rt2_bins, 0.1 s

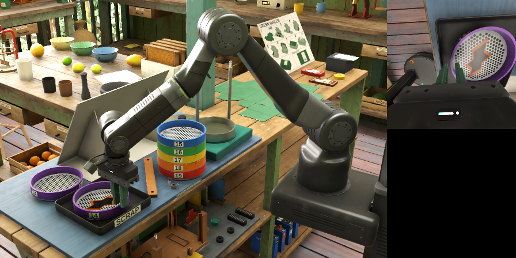R 500 399 63, 0 0 -100, 100 -7 0, 17. Camera -261 1218 796, 49 -77 -42, -84 -54 0

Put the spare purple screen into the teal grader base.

0 138 129 135 128 128 128 215
